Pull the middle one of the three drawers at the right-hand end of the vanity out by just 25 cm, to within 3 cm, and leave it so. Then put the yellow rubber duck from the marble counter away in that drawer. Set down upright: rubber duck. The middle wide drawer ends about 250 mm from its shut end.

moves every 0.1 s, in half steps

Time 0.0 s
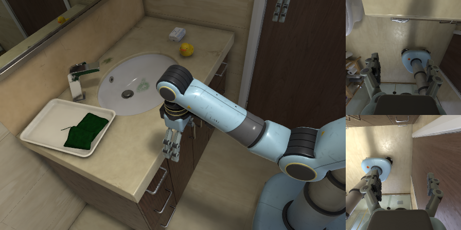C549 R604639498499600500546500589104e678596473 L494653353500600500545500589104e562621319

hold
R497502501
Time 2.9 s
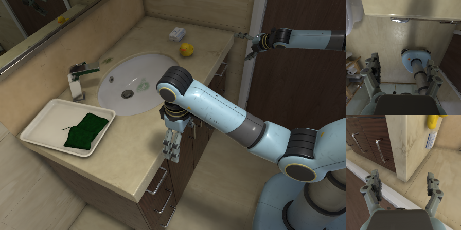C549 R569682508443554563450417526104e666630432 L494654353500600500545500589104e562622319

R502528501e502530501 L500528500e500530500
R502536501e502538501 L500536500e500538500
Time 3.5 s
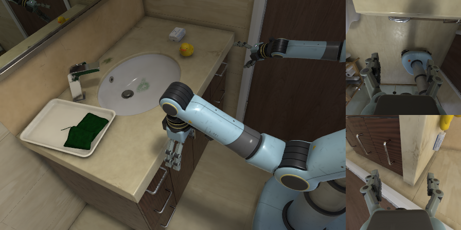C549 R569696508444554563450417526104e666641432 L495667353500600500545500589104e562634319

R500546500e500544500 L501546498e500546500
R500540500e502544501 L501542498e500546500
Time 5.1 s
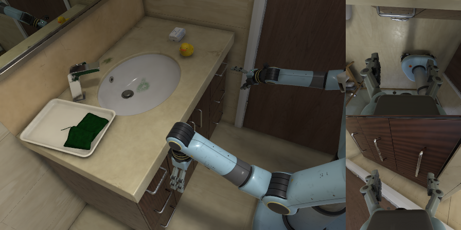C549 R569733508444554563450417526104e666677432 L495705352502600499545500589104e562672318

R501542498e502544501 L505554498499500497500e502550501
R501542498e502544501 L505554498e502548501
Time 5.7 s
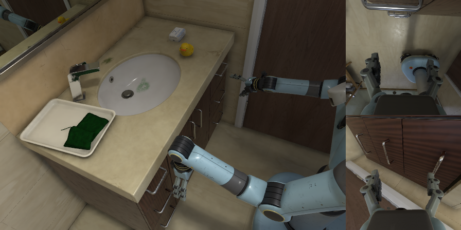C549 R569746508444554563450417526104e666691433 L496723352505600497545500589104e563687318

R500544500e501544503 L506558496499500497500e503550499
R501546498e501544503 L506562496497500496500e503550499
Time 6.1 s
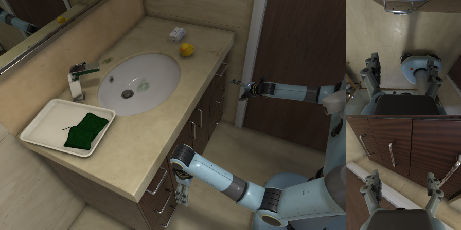C549 R569754508444554563450417526104e667700433 L497733351507600496545500589104e563697318

R500542500e501544503 L506560496497500496500e501550498
R500542500e501544503 L508562497500500496500e503550499
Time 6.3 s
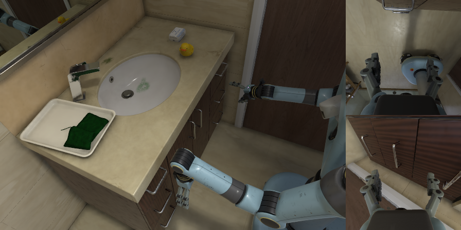C549 R569760508444554563450417526104e667704433 L498741351508600495545501589104e563702318

R500540500e501544503 L509560495500500496500e504550497
R500536500e503542504 L507554495497500496500e501550498
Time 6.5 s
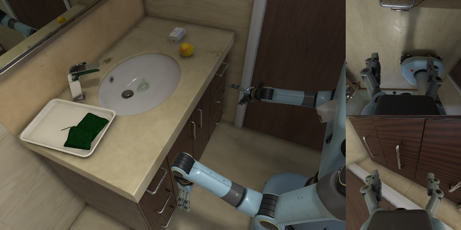C549 R569764508444554563450417526104e667709434 L499747351510599495545500589104e563707318

R500530500e506540505 L506544496e499548502
R498522499e504532504 L505532498499500497500e499538502
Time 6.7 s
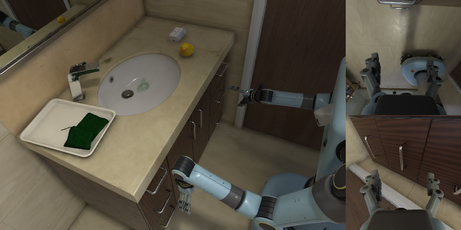C549 R569767508444554563450417526104e667713434 L499752350511599494545500589104e563712318

R500514500e503520504 L503520499e500524500
R499504502 L501510498
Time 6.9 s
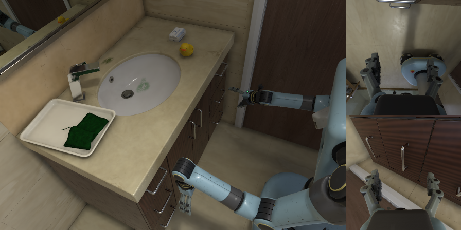C549 R569769508444554563450417526104e668715434 L500754350511599494545500589104e563715318

hold
R500500500
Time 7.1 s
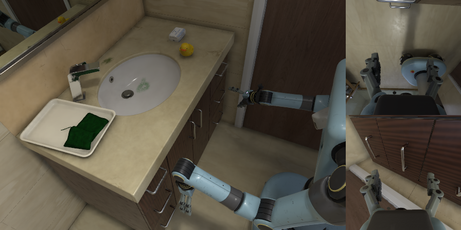C549 R569769508443554563450417526104e668715435 L500755350511599494545500589104e563715318

hold
hold
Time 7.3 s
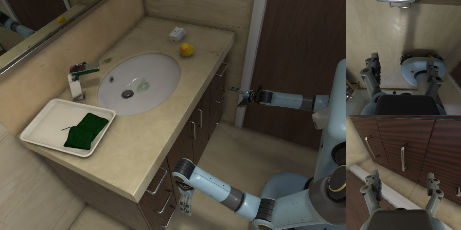C549 R569769508443554563450417526104e668715435 L500755350512599494545500589104e563715318

R488510510500500500483
R475522523500500500460
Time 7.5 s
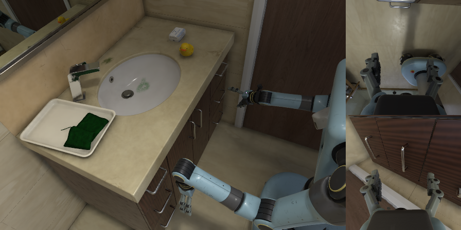C549 R567770509443553563450417526102e667715435 L500755350511599494545500589104e563715318

R460534540500500500460
R456540548500500500460
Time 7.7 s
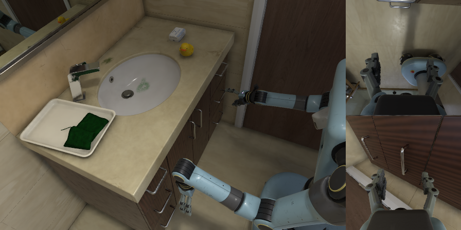C549 R564773513443553563450417526085e661716436 L500755350511599494545500589104e563715318

R456538548500500500460
R462534541500500500460
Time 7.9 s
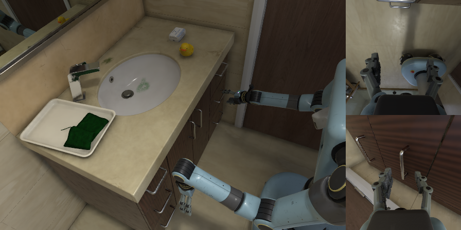C549 R559778519443553563450417525050e652716439 L500755350511599494545500589104e563715318

R468526533
R476522526500500500485
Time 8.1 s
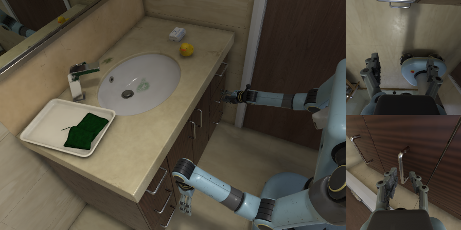C549 R556780521443553563450417525031e646716441 L500755350511599494545500589104e563715318

R483518521
R488516516
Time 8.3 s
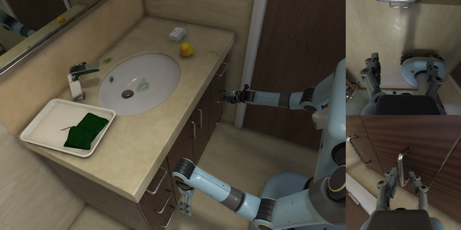C549 R554782524443553563450417525028e642715443 L500755350511599494545500589104e563715318

R491510509
hold
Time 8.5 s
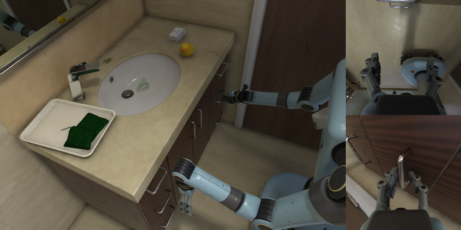C549 R553783525443553563450417525028e639714444 L500755350512599494545500589104e563715318

hold
R502498501498502499472
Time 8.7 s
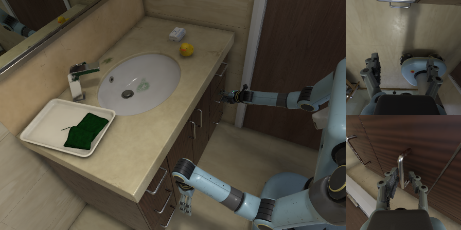C549 R553783525443553563450417525028e639714444 L500755350512599494545500589104e563715318

hold
R500498500500500500500
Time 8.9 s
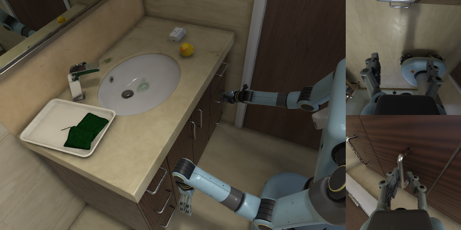C549 R553783525444554563450417527012e639714444 L500755350512599494545500589104e563715318

hold
hold
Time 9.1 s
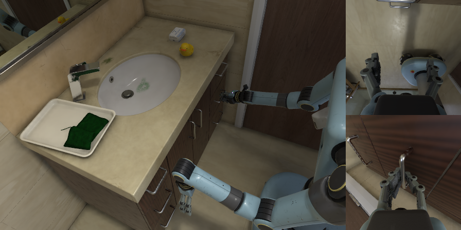C549 R553784525444554563450417527008e639714444 L500755350512599494545500589104e563715318

hold
hold
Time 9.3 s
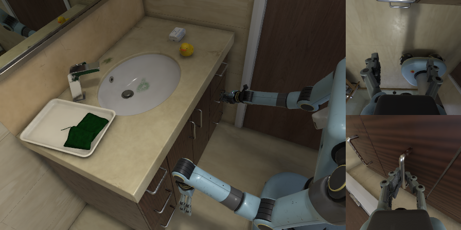C549 R553784525444554563451418527007e639714444 L500755350512599494545500589104e563715318

hold
R512496493
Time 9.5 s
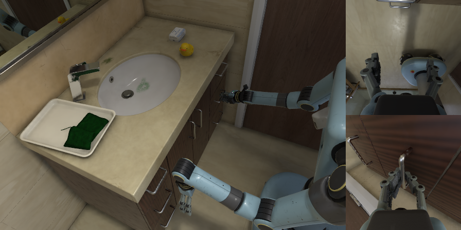C549 R553784525444554562451417528007e639714444 L500755350512599494545500589104e563715318

R528498485
R552498472
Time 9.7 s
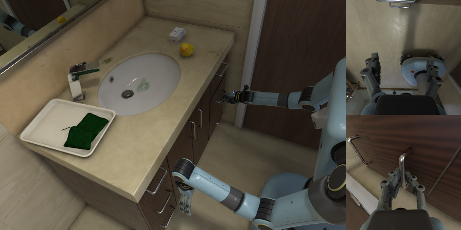C549 R554784524443554562451417527007e640714444 L500755350512599494545500589104e563715318

R573500460
R592500449
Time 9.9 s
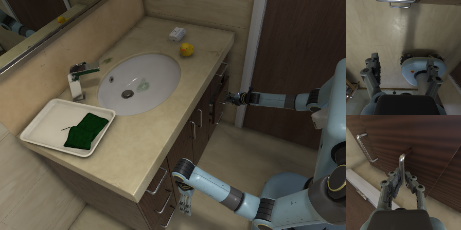C549 R563784520444554563451417527007e648716441 L500755350512599494545500589104e563715318

R590500453
R585500455
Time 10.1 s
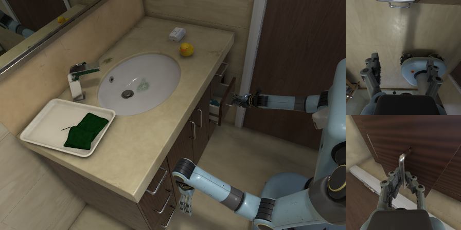C549 R570784516444554563452417527007e659716438 L500755350512599494545500589104e563715318

R587500454
R588500452
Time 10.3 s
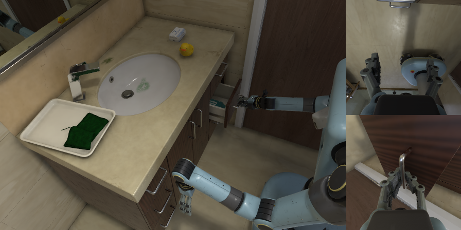C549 R581784510444554563452417527007e668715435 L500755350512599494545500589104e563715318

R591500451
R590500453
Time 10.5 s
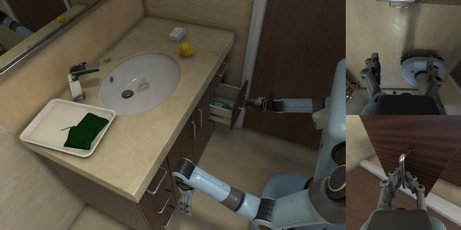C549 R588784507444554563452417527007e677713433 L500755350512599494545500589104e563715318

R588500452
R585500455
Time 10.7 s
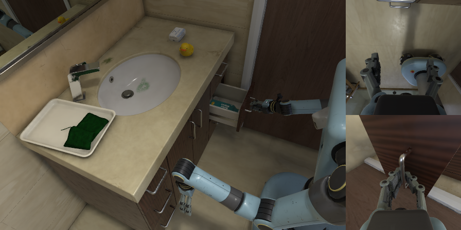C549 R599784501444554563452417527007e685709431 L500755350512599494545500589104e563715318

R576498459
R558498468
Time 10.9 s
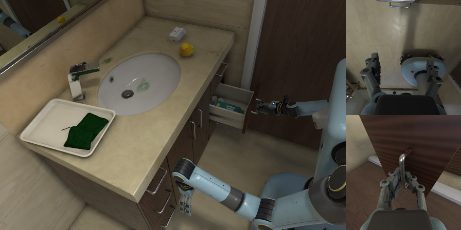C549 R604784498444554563452417528007e692706429 L500755350512599494545500589104e563715318

R540498477
R521498488
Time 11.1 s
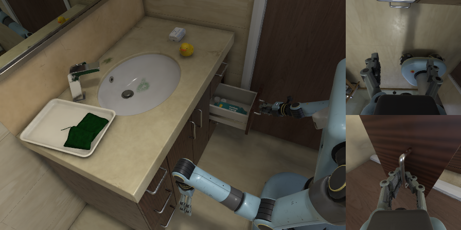C549 R609784496443554562451417528007e695704428 L500755350512599494545500589104e563715318

hold
hold
hold
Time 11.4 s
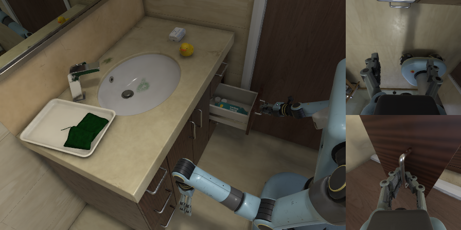C549 R610784496443554562451417528007e696704428 L500755350512599494545500589104e563715318

R501498498504498497535
hold
